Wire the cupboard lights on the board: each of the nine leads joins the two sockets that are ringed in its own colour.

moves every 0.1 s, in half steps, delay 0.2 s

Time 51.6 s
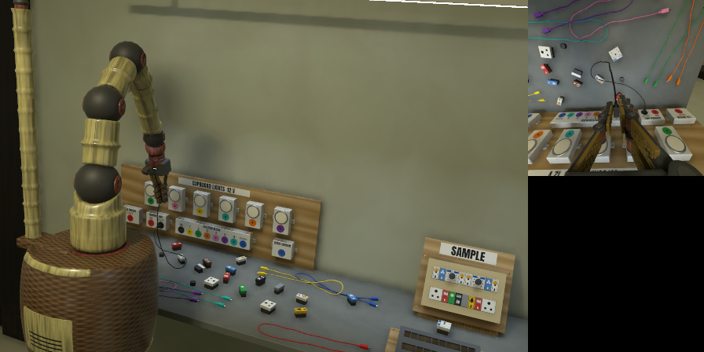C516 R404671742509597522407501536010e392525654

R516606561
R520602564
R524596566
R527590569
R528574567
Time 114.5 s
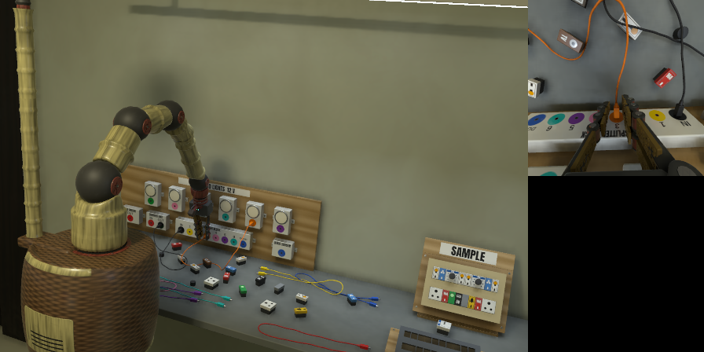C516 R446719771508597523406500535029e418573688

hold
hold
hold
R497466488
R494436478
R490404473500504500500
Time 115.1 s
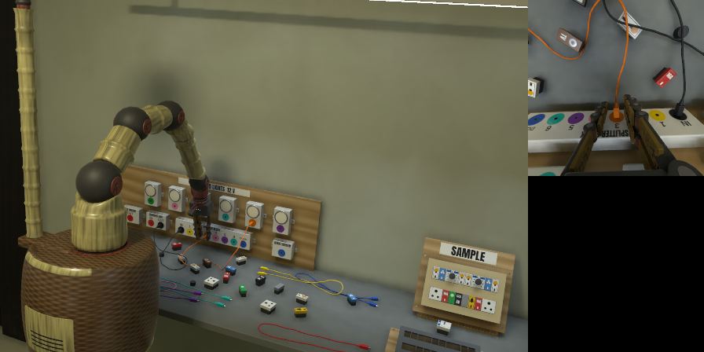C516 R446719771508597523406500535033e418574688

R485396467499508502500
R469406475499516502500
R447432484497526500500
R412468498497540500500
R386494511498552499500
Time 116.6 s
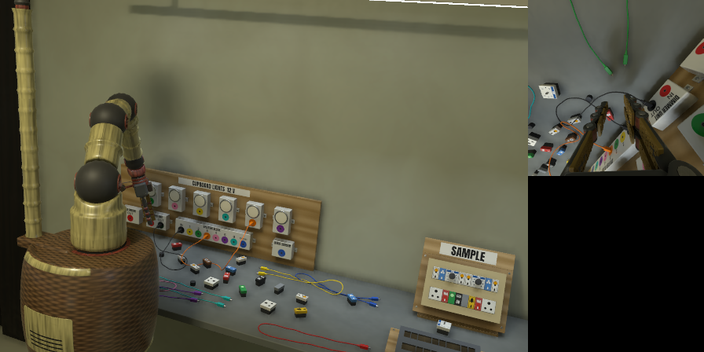C516 R381707775524597503484501599033e374572692

R446544503
R472544502
R491526499
hold
hold
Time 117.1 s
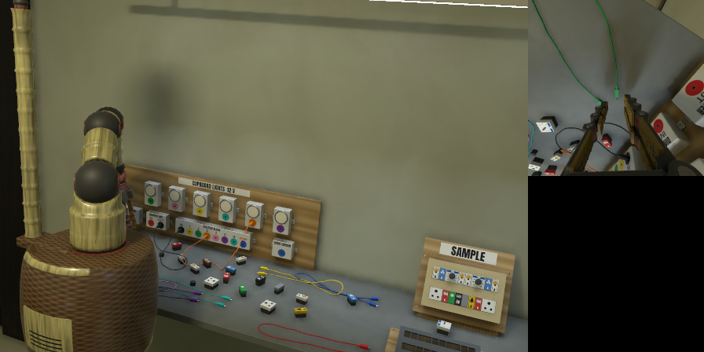C516 R361718778524597502489501599033e364585695

hold
hold
R501498498
hold
hold
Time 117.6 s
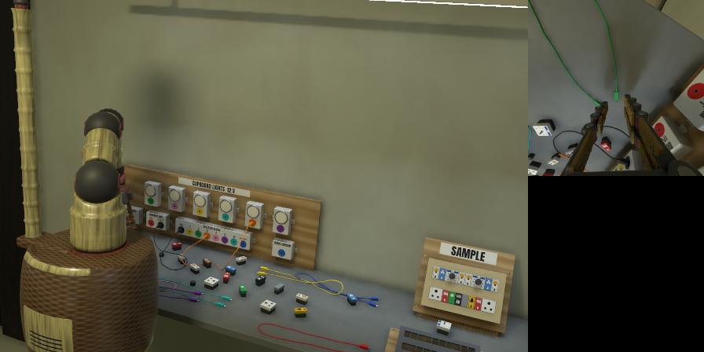C516 R361719778524597502489500599033e363586695

R501518498501502498490
R501542498
R500562497500504500500
R500558500502504501500
R502548497
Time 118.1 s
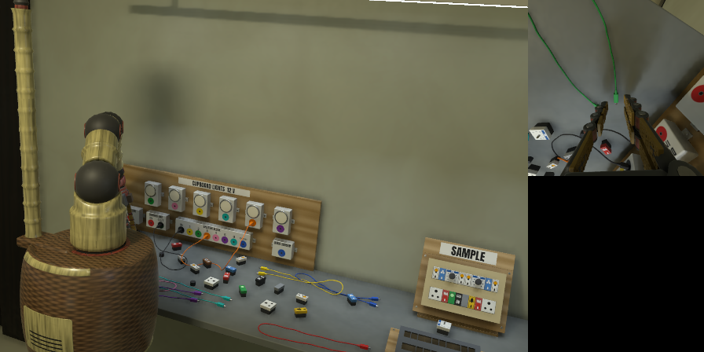C516 R361724778524597502490501599032e363591696

R502532497503500500500
R501512496
R501502496
hold
R501502496500500500477
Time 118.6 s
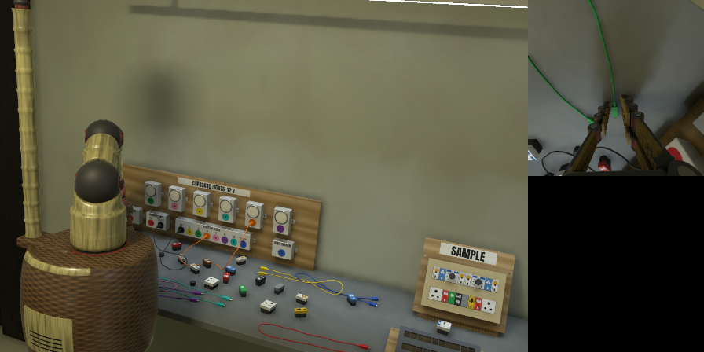C516 R361735779524597503492500600022e363600698

hold
hold
hold
hold
hold
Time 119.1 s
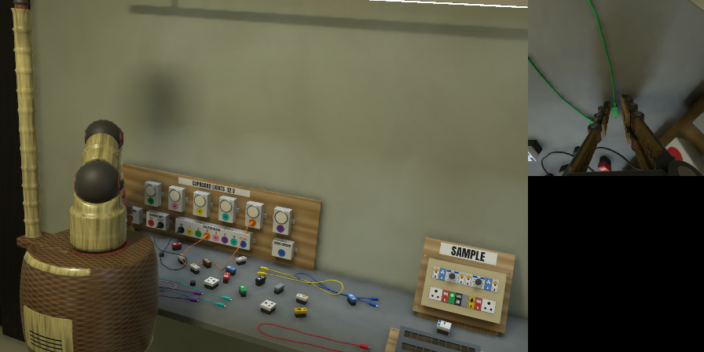C516 R361735779524597503492499600022e363600698

hold
hold
hold
hold
hold
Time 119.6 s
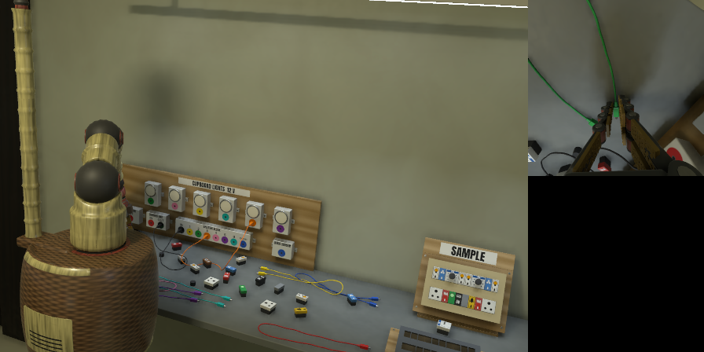C516 R361735779524597503492499600011e363600698

hold
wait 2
R505470496
R512440497500498500500
R533416502503490500500
R558420498500478500500
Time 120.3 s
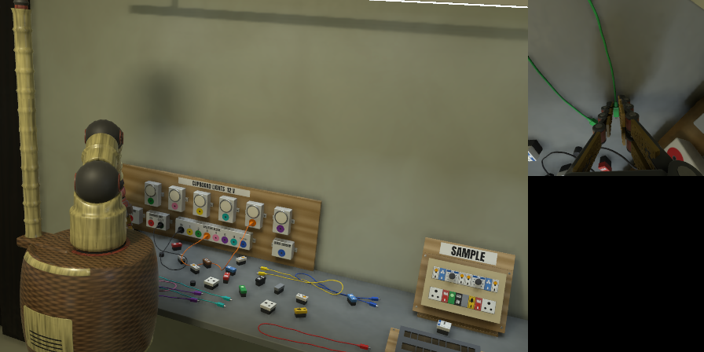C516 R361734779525597503492499600010e363599697

R590438498497460500500
R606454503498446499500
R597450513498440499500
R568430519500438500500
R532408503498436499500
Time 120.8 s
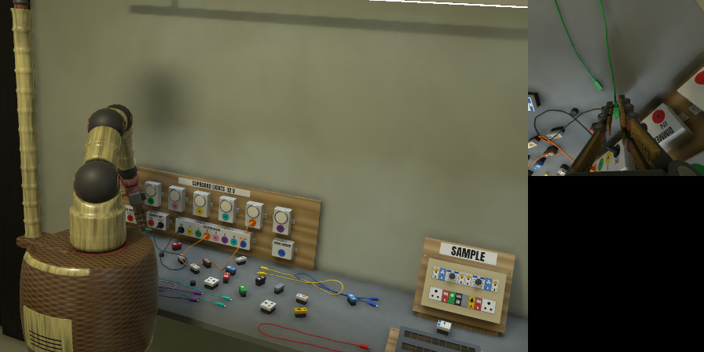C516 R378717780523597510465499594010e374580694

R504402478500436497500
R475404460500440497500
R455418460498444499500
R439442493497452500500
R431466531497462500500
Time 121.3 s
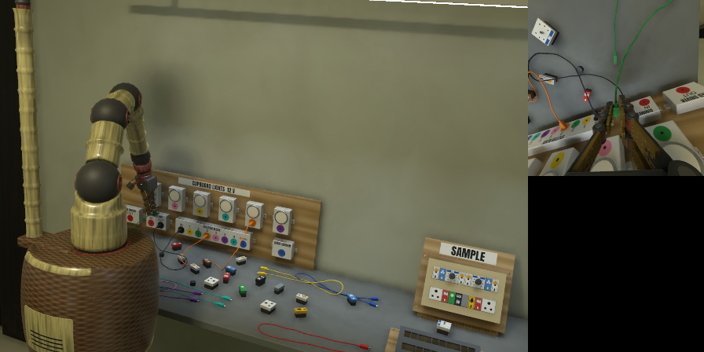C516 R385696778515597521420499560010e380558685

R447494563497478500500
R473510575
R498514565
R510510544
R510502520
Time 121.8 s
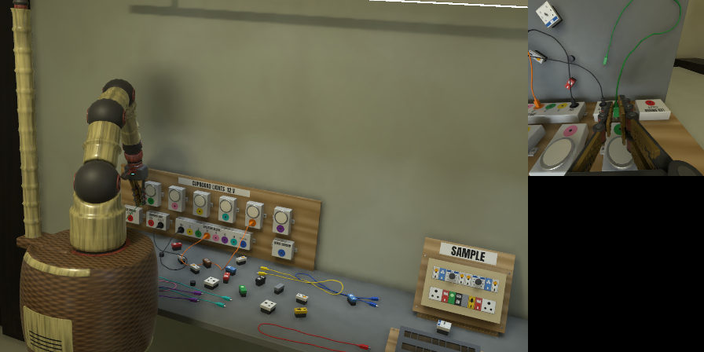C516 R372690787509597522406501535010e376560687

hold
hold
hold
hold
hold
